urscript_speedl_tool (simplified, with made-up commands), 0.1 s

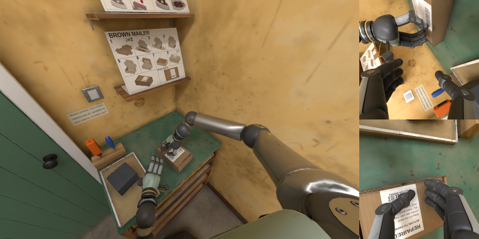R -81 668 454, -45 89 1, -62 -32 72, 19, tips 0 -18 144, 23 19 146, 0 19 146, -23 19 146. L -144 590 328, -10 17 98, -54 82 -20, 69, tips 0 44 145, 23 -42 147, 0 -42 147, -23 -43 147. Base. Head -16 41. Camera 1594, 0 66 75, 100 0 0

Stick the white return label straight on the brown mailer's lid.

right: speedl(in_tool([0.004, 0.003, -0.001, 0.00, 0.00, 0.00]), a=5)
right: rq_move(205)
right: set_thumb([0.000, -0.012, -0.001])
right: set_index([0.000, 0.000, 0.000])
right: set_middle([0.000, 0.000, 0.000])
right: set_ring([0.000, 0.000, 0.000])
left: speedl(in_tool([0.000, 0.000, 0.000, 0.00, 0.00, 0.00]), a=5)
left: rq_move(115)
left: set_thumb([0.000, 0.000, 0.000])
left: set_index([0.000, 0.000, 0.000])
left: set_middle([0.000, 0.000, 0.000])
left: set_ring([0.000, 0.000, 0.000])
set_base([0.000, 0.000, 0.00])
set_head([0.00, 0.00])
